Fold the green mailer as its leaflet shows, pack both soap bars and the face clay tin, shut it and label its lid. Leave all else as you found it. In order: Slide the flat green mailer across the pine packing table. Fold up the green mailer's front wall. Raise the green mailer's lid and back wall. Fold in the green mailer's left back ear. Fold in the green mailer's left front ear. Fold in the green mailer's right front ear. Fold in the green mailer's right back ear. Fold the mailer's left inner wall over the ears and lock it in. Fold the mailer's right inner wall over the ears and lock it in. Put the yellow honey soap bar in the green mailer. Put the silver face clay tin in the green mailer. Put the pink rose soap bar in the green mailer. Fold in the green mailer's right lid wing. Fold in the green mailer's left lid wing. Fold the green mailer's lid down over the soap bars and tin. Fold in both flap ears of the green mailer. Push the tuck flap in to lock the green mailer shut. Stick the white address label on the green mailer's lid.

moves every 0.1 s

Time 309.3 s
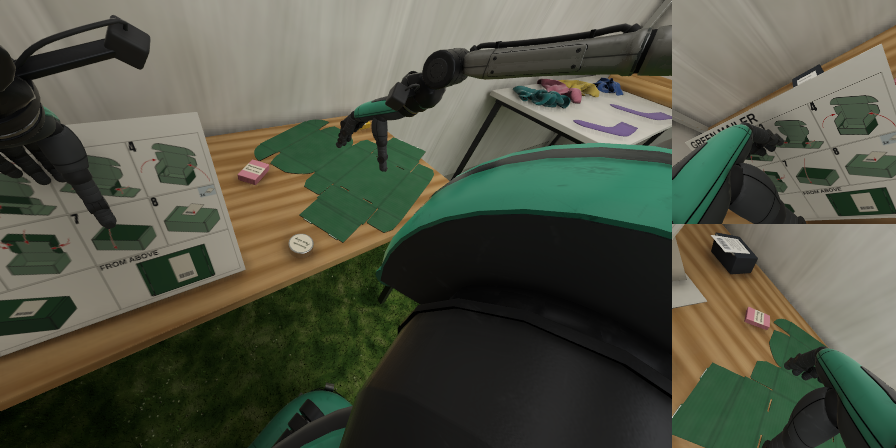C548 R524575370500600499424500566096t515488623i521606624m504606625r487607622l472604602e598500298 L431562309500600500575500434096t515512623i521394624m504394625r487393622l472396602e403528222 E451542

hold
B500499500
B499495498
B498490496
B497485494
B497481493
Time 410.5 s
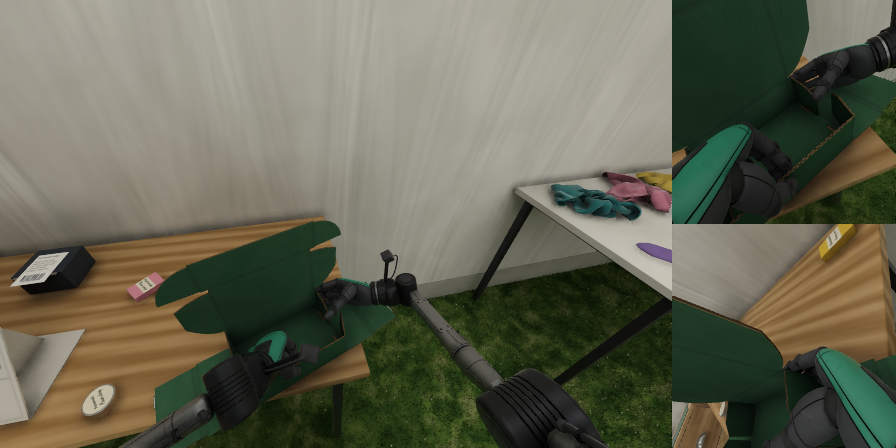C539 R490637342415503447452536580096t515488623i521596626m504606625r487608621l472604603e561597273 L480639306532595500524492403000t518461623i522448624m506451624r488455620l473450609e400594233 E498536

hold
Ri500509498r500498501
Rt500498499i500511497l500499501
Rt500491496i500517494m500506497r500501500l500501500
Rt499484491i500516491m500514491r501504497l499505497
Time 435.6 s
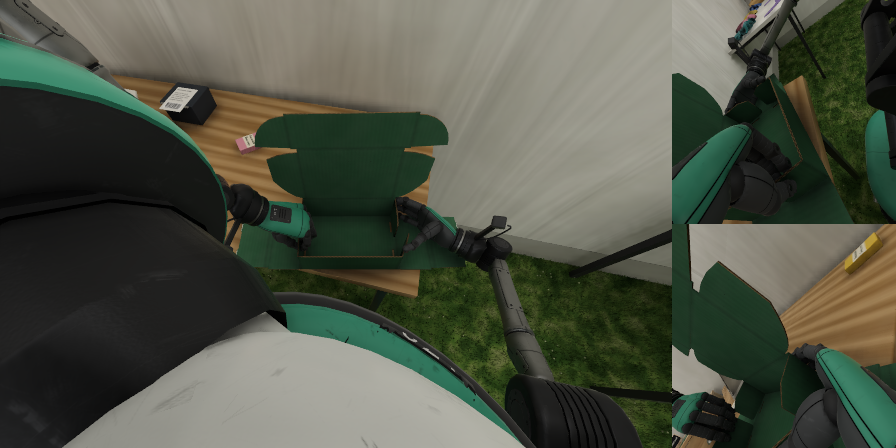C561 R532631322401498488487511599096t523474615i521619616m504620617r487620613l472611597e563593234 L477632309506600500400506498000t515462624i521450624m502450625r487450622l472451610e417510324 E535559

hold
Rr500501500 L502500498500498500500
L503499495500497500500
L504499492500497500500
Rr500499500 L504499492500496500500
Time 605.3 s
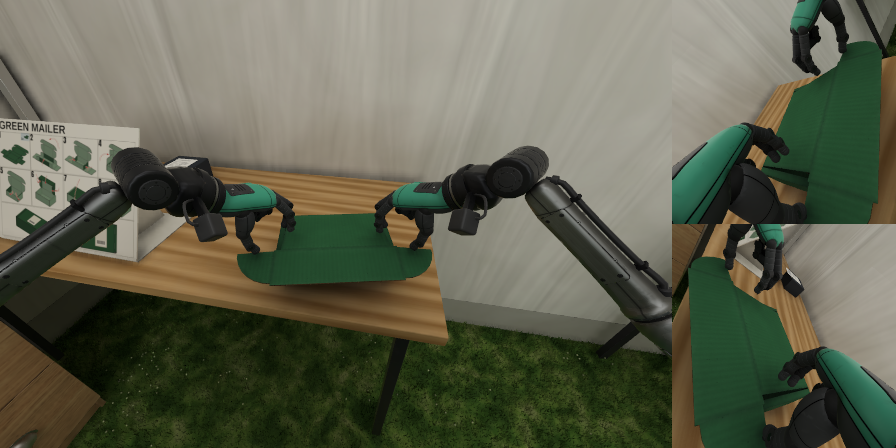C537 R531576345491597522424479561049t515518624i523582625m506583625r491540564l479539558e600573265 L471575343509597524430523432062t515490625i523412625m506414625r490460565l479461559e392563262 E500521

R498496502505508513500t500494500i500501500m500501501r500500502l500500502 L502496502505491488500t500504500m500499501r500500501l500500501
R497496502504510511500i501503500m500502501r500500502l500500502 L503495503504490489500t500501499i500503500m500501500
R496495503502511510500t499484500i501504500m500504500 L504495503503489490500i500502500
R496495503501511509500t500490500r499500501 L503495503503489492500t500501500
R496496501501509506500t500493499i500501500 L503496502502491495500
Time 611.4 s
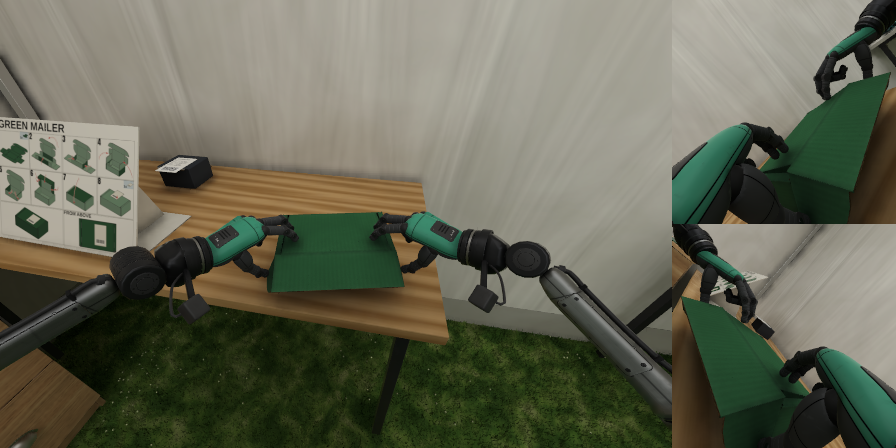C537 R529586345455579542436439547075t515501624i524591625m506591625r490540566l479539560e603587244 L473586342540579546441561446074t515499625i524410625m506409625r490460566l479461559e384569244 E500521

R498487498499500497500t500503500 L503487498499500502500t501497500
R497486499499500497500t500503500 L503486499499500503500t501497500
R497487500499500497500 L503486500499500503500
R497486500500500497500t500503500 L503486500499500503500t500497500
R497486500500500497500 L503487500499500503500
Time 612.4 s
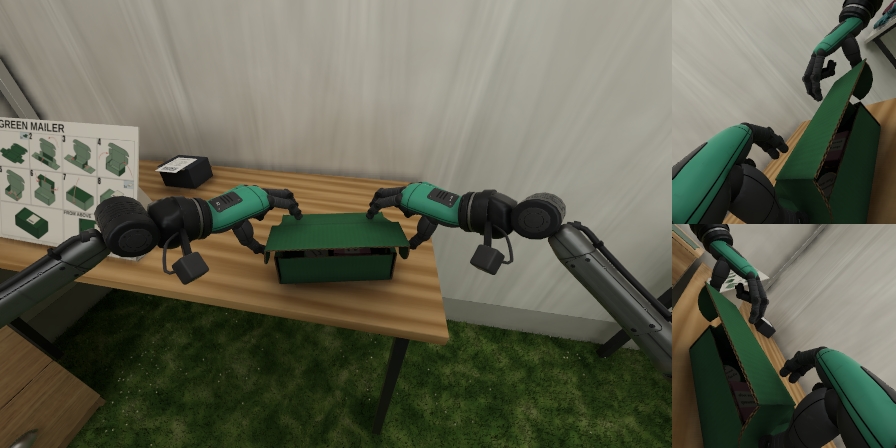C537 R526572345463584540431446548072t515503625i524591625m506591625r490540566l479539560e604581253 L475572343533584543436554445072t515497624i524410625m506409625r490460566l479461559e386567251 E500521

R499493501 L501493501
L501497500
Rt500501500 Lt501498500
hold
R499500500
R498500500 L502500500
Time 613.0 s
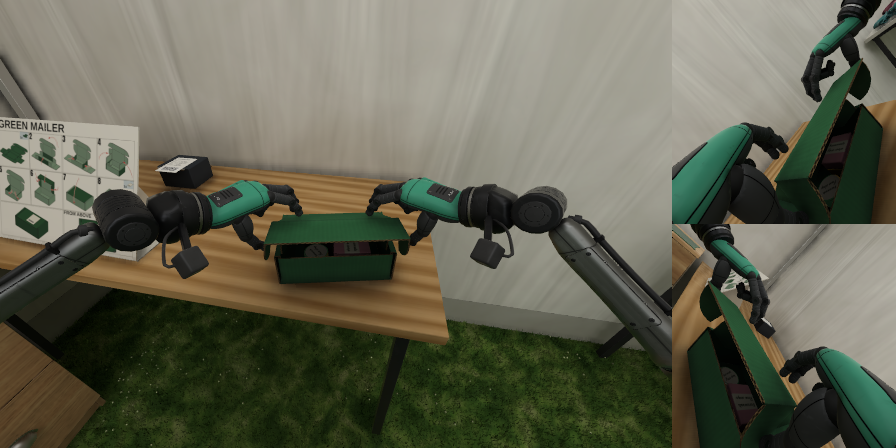C537 R526571345463584540430447548072t515503625i524591625m506591625r490540566l479539560e604580254 L475570343533584543436553445072t515497624i524410625m506409625r490460566l479461559e387566252 E500521

R496500500500500501500t501501499 L504500500500500499500
R495500500500500502500 L505500501
R495500499 L505500500501500498500
R496500499501500502500t501501500 L505500500
R496500499 L504500500501500498500t501498500
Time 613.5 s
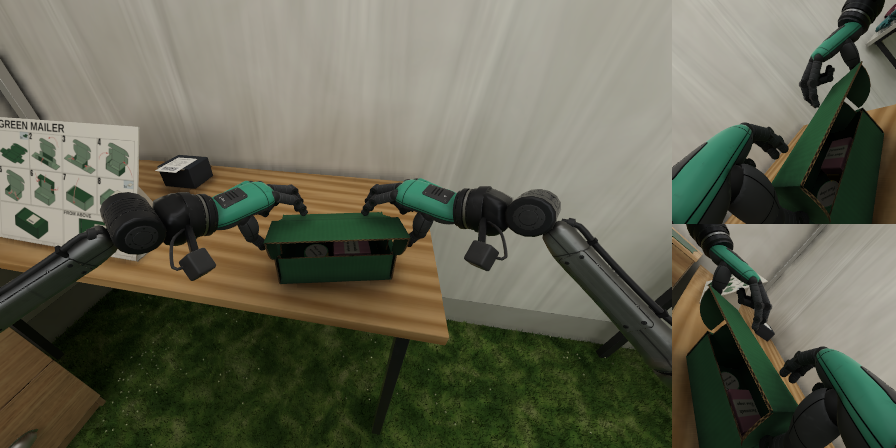C537 R524571345461583540432445548072t515503624i524591625m506591625r490540566l479539560e603581254 L478570343535583544437555446072t515497624i524410625m506409625r490460566l479461559e388568253 E500521

R497500500
Rt501500501 L501500500
Lt501499500
hold
hold
R499502500500500499500 L501502500499500502500
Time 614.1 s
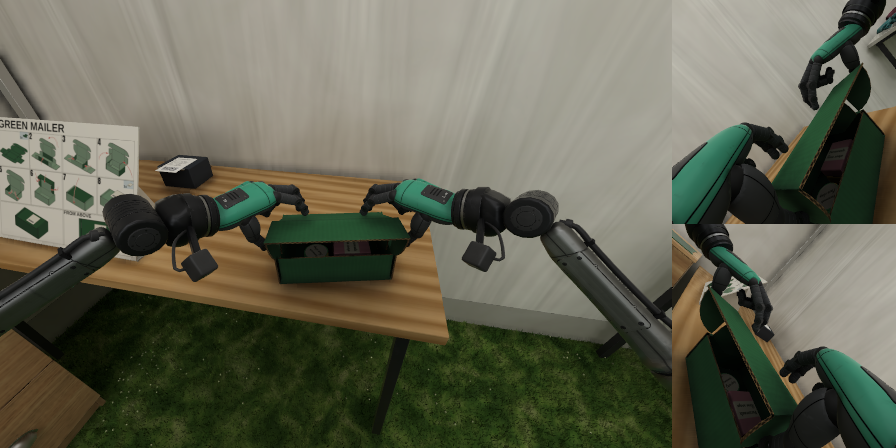C537 R523571345461583540432445548073t515503625i524591625m506591625r490540566l479539560e602581254 L478571343535583544437556446072t515497624i524410625m506409625r490460566l479461559e388568253 E500521

R499503500499500497500 L501503500498499504500
R499504500499500496500 L501504500498499504500
R499504499499500496500 L502503500499500504500
R499504499499500495500t501502500 L502504500499500504500t500499501
R498503500499500496500 L502503499499500504500
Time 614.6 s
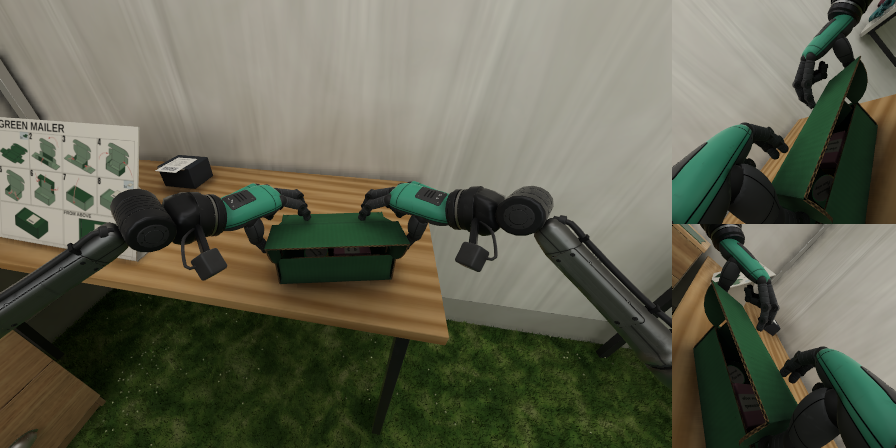C537 R523573345467586539428451549073t515503625i524591625m506591625r490540566l479539560e602580256 L479573343529586542434549444073t515497624i524410625m506409625r490460566l479461559e389568255 E500521

hold
R500501500500500499500 L500501500
hold
L500500500
Lt500498500
R499499500
Ri501499500 L500499501
Lt500498499
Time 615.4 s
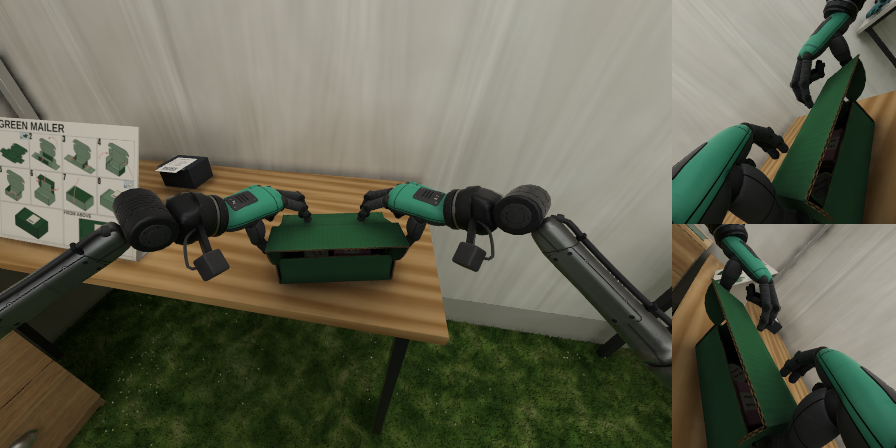C537 R522573345468587539427452549073t515503624i524591625m506591625r490540566l479539560e602580257 L479573343527587542433548444072t515497625i524410625m506409625r490460566l479461559e390568255 E500521

R500499500i501499500 L500499501
R500499501
R500500501 Lt501499500
Ri500498500 L500500500
L500500501
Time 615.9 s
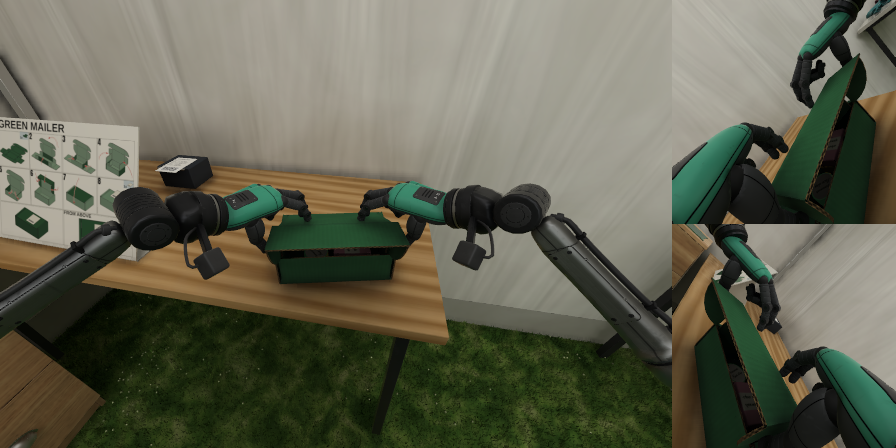C537 R523573345468587539427452549073t516503624i524590625m506591625r490540566l479539560e602580257 L479573344527587542433548444072t515497624i524410625m506409625r490460566l479461559e390568256 E500521

R500501501t500502499 L500501501
R500502501
R499502500500500499500t499502500 L501501500499500501500
Ri499499501 L501501500t500498501
R500501500
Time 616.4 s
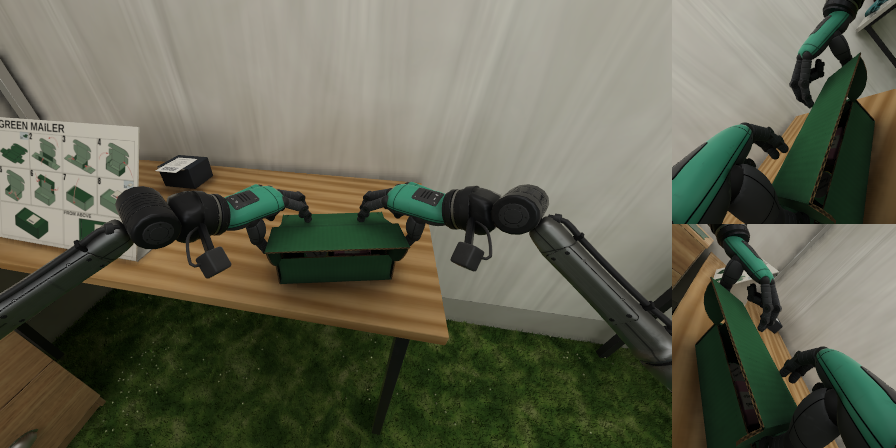C537 R522574345469587539427452549073t515503624i524590626m506591625r490540566l479539560e601580257 L479574344526587541432547443073t515498624i524410625m506409625r490460566l479461559e390568256 E500521

R500501500 Lt500498501
Ri500499500
L500500500
Lt500498500
R500499500 L500499500501500499500
R500497501500500502500t501502501 L499497500501500498500
R500495501500500503500 L499495500501500497500
R501495501501500503500i501499500 L499495501501500497500
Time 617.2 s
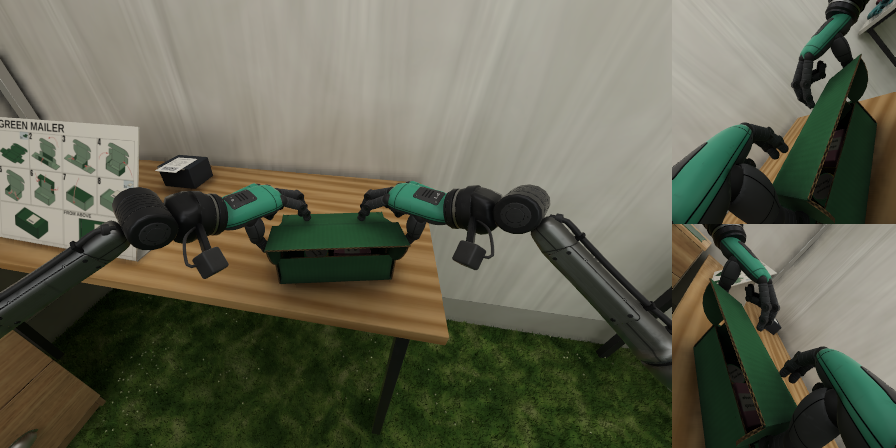C537 R523573346467586538428451549072t515503625i523590626m506591625r490540566l479539560e601580257 L478573344529586542434549444072t515497625i524410625m506409625r490460566l479461559e390568255 E500521

R501496500 L500496501
R500497500500500501500i500501500 L499497501500500499500
R499498501500500501500
Rt501501500
hold
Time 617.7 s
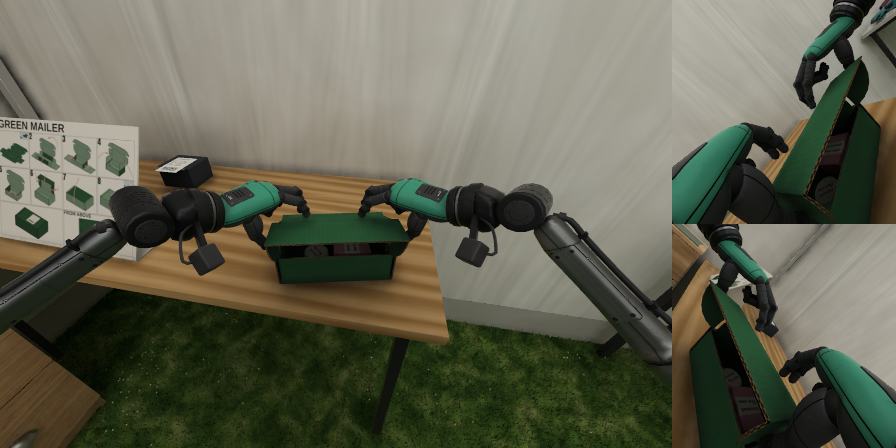C537 R523572346465585539429449548072t515504625i524591626m506591625r490540566l479539560e601580257 L478572344530586542434551444072t515497625i524410625m506409625r490460566l479461559e390568255 E500521

R500500500t500500499 L501500501
hold
hold
R500500500 Lt500499499
hold
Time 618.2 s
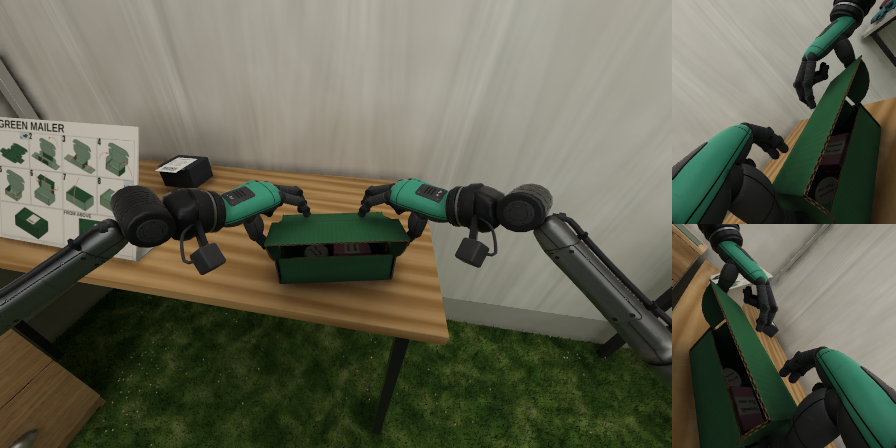C537 R523572346465585539429449548073t515503624i524591626m506591625r490540566l479539560e601580257 L478572344530586542434551444072t515497624i524410625m506409625r490460566l479461559e390568255 E500521

hold
R502500500t501501501 L498499499t501499500
R504499500500500499500 L496499499500500501500
R506498500 L494499499t501499501
R506498500499501498500 L494498500500500501500
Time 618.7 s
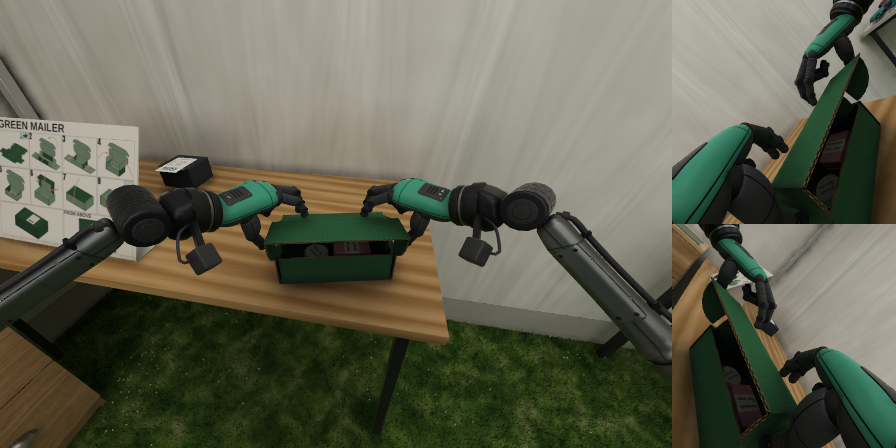C537 R524572346466585539428449548073t515503625i524591626m506591625r490540566l479539560e602580256 L477571344530586542434550444072t515497624i524410625m506409625r490460566l479461559e389567255 E500521

R506500500 L494500499499500501500
R505502499500500499500 L495502499
R505509498500500499500t501500500 L496509497500500501500
R504516497 L497516496500500501500
R503520496500500500500 L497520496
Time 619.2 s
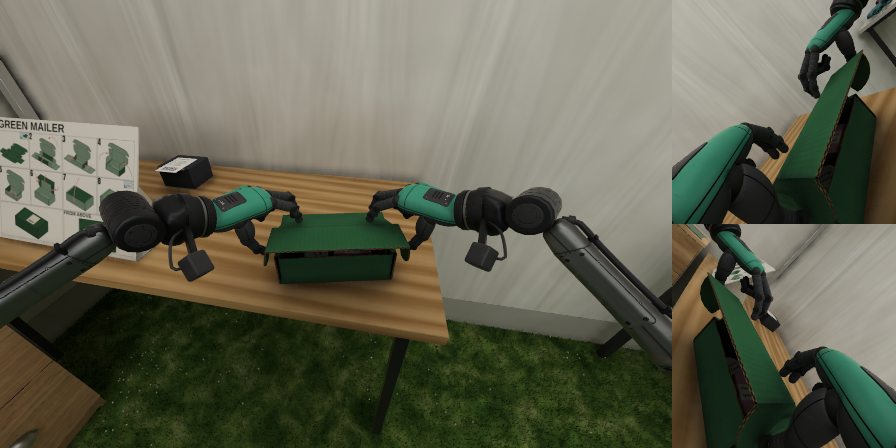C537 R527575346468587539428452549073t515503625i524591626m506591625r490540566l479539560e604580254 L474575343528587541433549444071t515496625i524410625m506409625r490460566l479461559e387567252 E500521

R504520497500500502500t500502500m500498500 L496520497501500499500
R505520498500500503500t500507500i500497500m500496500r500500498l500500498 L495520497501500497500t500501500
R506519499r500500497 L494519498
R505513499497500497500t500506500i500495500m500497500l500500497 L496513499496499503500
R503507499493501491500t500504500i500495500m500497500r500500497 L498506499491499508500
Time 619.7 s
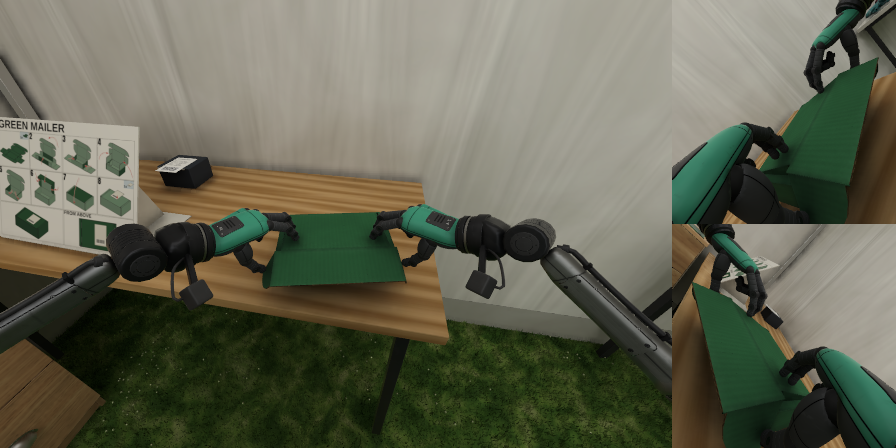C537 R529584344467587538428451550064t515509625i524590625m506587625r490540563l479539557e605582249 L472585342529587540434548443072t515497625i524410625m506409625r490460566l479461559e386568248 E500521

R502502499490503488500t500502500m500497500r500500497l501501498 L500501498489497510500
R500500498489506489500t500496500i499500500m500502500r500501498l500501498 L500500498489494509500
R498498497490510492500t500492500i500503500m500505500r500501504l500500504 L502498497490490506500
R496498496491514495500i500504500m500506500 L505498497490487504500
R495498496492516497500i500503500 L507498496491485503500
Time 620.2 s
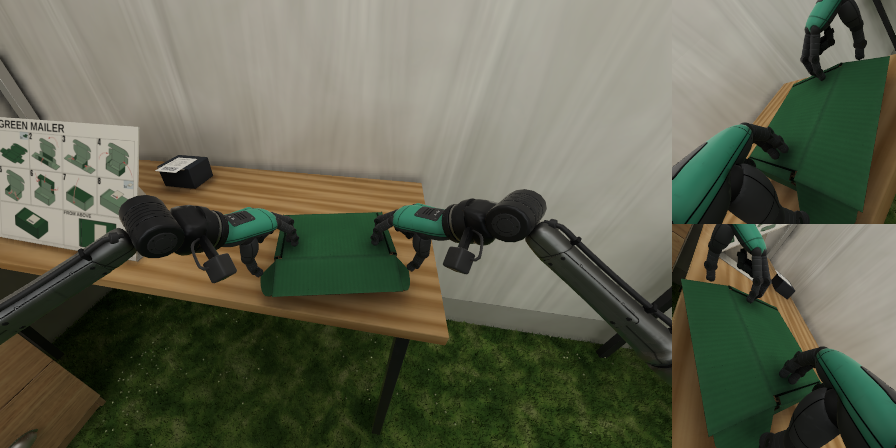C537 R529585343486596524430473566070t515505625i524590625m506590625r490541565l479539559e603578257 L472585340512596525438527427072t515497625i524410625m506409625r490460566l479461559e390568256 E500521

R494498496492516498500i500502500m500501500r500500502 L506497497491484502500
R495497496492516498500 L505498496492483501500
R495498496493516498500i500499500 L505499496493484501500
R495500494497516501500i500499500m500498500 L505500495497484498500
R495503493501516505500 L506502494501484496500e504505500
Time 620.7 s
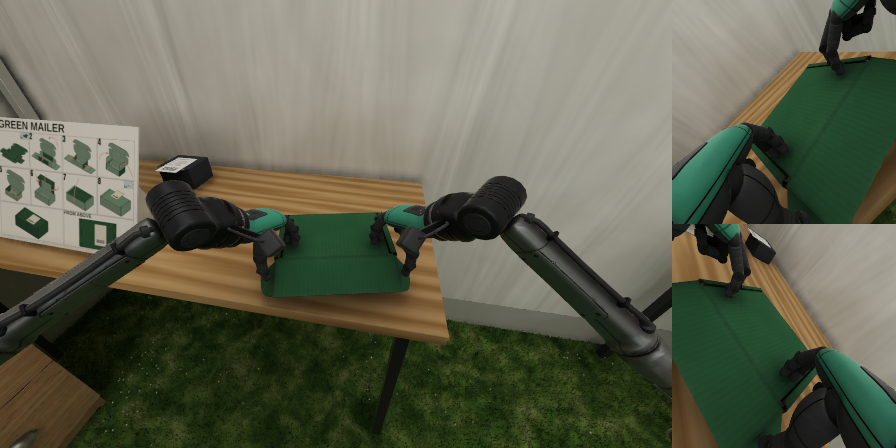C537 R527585340493599515453483586073t515503625i523591625m506592625r490541566l479539560e598579261 L475584338506599516462517409073t515497625i524410625m506409625r490460566l479461559e397570262 E500521

R496504493503516507500 L506504493503484494500
R496504493504516507500m500496501 L506504493505485494500m500502500
R496506494507512507500 L504506495508488494500
R496508496511507507500t504500500m500497500 L502507497511493494500m500503500
R498509498513503506500t505500500 L501508498514497495500
